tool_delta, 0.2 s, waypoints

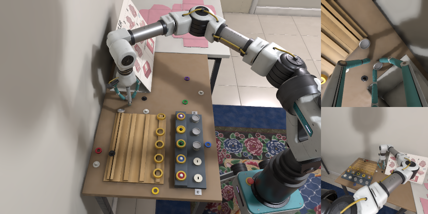R -128 893 743, -2 99 10, -23 -10 97, 34, tips 0 -22 200, 21 13 201, -21 13 201. Camera 907, 1 79 62, 100 -2 0

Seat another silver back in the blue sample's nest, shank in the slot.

R494493470500500499485t500499500i496499499m504498498
